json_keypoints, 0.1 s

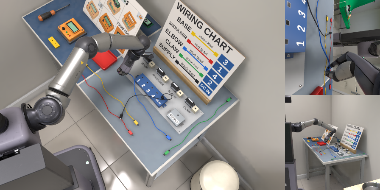R 269 -504 80, 34 36 -87, -73 68 0, 3, tips 13 28 105, 13 49 106, 5 38 54, -9 35 48. Base. Camera -395 -319 1286, 38 -18 -91, -38 -93 2
{"arm": {"points": [228.1, -547.0, 184.1, 277.2, -511.4, 80.0, 260.5, -495.9, 79.9], "thumb": [12.7, 28.0, 104.5], "index": [13.4, 48.9, 106.4], "middle": [5.5, 37.8, 54.1], "ring": [-8.6, 35.3, 48.1]}, "base": [0.0, 0.0, 0.000]}

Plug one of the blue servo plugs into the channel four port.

{"arm": {"points": [231.1, -550.7, 207.0, 257.6, -525.8, 92.2, 240.5, -515.4, 92.2], "thumb": [14.2, 39.5, 101.6], "index": [14.9, 37.5, 102.4], "middle": [5.4, 37.3, 53.5], "ring": [-9.1, 35.5, 48.0]}}
